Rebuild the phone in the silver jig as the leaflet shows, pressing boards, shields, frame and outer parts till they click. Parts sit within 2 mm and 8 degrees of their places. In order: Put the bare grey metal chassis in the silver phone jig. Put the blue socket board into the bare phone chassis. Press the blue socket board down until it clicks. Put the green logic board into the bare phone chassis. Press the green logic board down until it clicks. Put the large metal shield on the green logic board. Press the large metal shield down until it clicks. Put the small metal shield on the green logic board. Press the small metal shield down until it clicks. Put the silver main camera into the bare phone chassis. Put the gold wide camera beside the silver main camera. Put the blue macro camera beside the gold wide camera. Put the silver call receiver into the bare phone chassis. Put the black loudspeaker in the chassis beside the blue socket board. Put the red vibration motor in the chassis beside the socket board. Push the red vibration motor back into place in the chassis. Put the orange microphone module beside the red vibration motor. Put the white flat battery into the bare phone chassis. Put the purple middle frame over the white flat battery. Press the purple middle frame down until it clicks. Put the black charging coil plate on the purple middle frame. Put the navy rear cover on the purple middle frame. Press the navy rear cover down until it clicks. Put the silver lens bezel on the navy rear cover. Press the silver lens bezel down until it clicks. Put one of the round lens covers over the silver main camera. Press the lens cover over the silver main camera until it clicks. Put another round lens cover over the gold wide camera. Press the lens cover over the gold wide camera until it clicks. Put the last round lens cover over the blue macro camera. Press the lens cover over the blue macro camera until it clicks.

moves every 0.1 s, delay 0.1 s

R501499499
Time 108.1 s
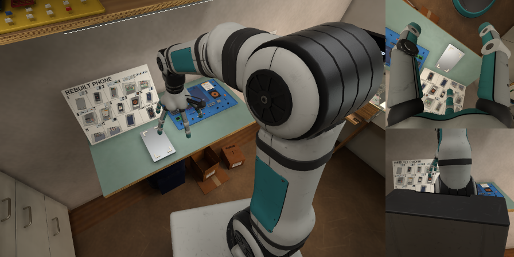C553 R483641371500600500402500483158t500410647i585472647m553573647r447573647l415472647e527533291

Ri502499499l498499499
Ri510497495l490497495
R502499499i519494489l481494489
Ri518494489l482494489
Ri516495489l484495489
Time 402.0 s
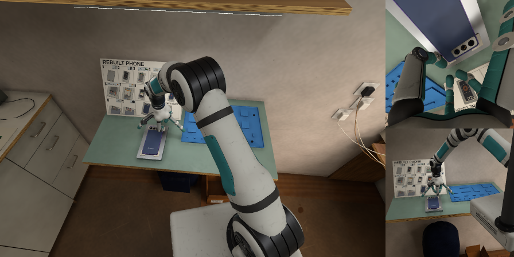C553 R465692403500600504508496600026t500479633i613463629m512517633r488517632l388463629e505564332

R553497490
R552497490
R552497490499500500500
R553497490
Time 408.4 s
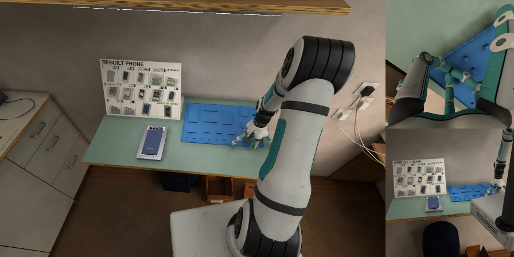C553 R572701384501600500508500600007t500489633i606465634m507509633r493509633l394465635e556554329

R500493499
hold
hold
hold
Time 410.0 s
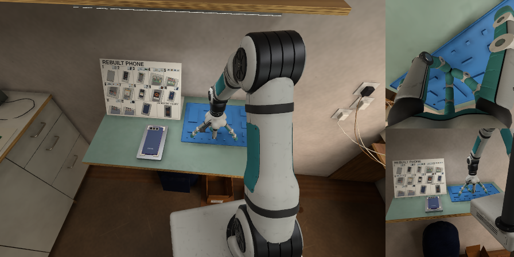C553 R518691392501600500508500600007t500489633i605466635m507509633r493509633l395466635e529551327

R446498507
R446500507
R446500507
R446501507
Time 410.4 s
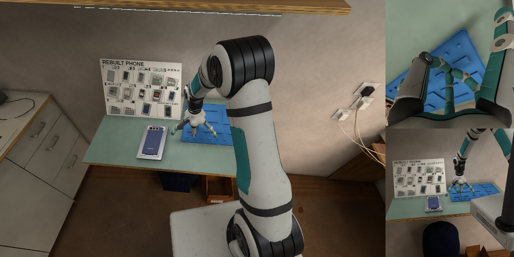C553 R494691395501600500508500600007t500489633i605466635m507509633r493509633l395466635e518555328

R446501507
R447501507
R447501507
R447501507
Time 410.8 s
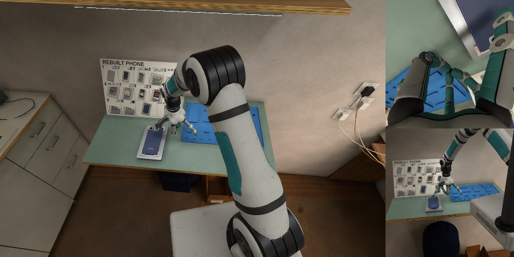C553 R471692399501600500508500600007t500489633i605466635m507509633r493509633l395466635e507562331

R448503506
R452504506
R465506504
R478506503
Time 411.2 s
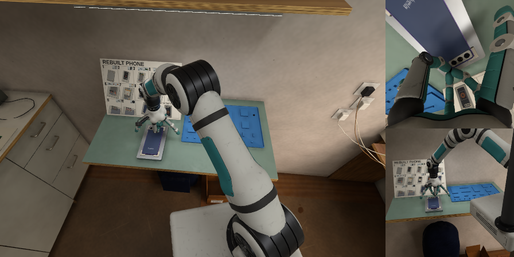C553 R451694401501600500508500600007t500489633i605466635m507509633r493509633l395466635e497572332

R489504501
R496501500
hold
hold
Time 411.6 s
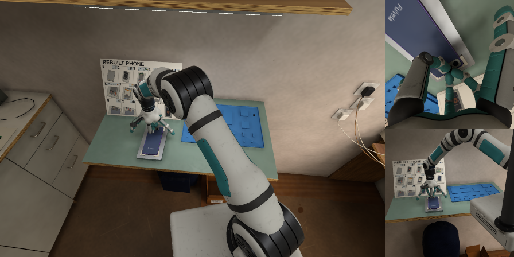C553 R448696402500600500508500600007t500489633i605466635m507509633r493509633l395466635e495574333

hold
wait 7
R502502499
R502505499
R501505500
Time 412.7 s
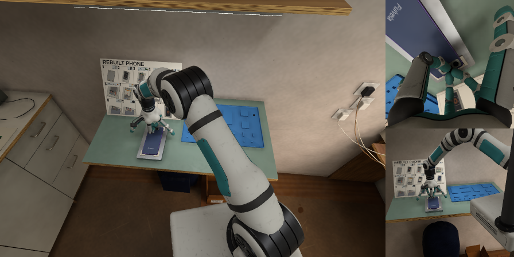C553 R448697402500600500508500600007t500489633i605466635m507509633r493509633l395466635e495575333

R501501500
hold
hold
hold
Rt500501500m499500500r501500500
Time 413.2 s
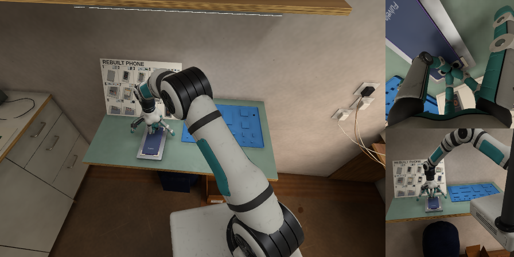C553 R448697402500600500508500600007t500489633i605466635m507509633r493509633l395466635e495575334

Rt500499500m500501500r500501500
Rm501501500r499501500
Rt500498500
Rt500498500m501501500r499501500
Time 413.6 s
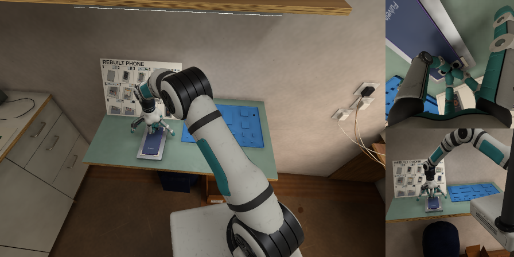C553 R448697402500600500508500600009t500488633i605466635m508509633r492510633l395466635e495575334

Rt500496500i503499498m502503500r498503500l497499498
Rt500493500i505498496m504506500r496506500l495498496
Rt500493500i506498496m504507500r496506500l494498495
Ri504498496m503505500
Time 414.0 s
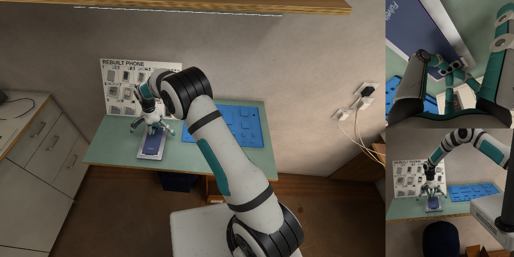C553 R448698402500600500508500600021t500481633i609465632m511514632r489514632l391465632e495575334

Ri503499497l497499497
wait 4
Rl499500500
hold
hold
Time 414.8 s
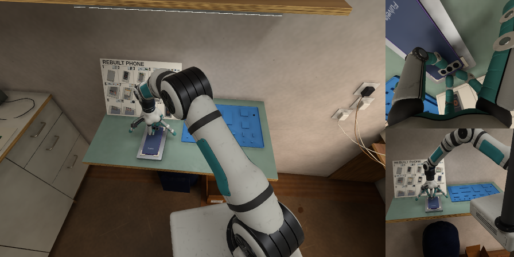C553 R448698402500600500508500600026t500479633i612464629m512517633r487516633l387463629e495575334

R501496499
R501493500
R502494505502500500500
R502498510503500500500
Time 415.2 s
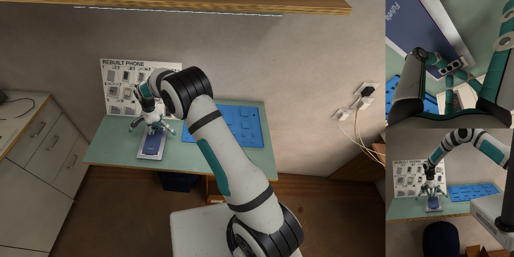C553 R448696402500600500508500600026t500479633i612464629m512517633r487516633l387464629e495574333

R502501511503500500500
R502503509
R502502504501500500500
R502501500
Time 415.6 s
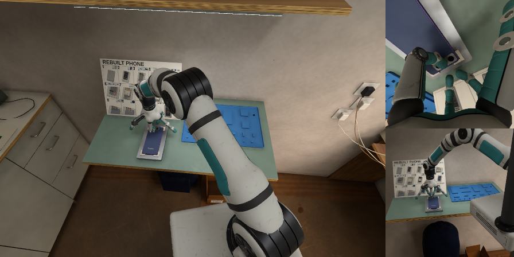C553 R448697407500600504508496600026t500479633i612464629m512517633r487516633l387464629e495577335

R502503498
R501504498
R501503499
hold
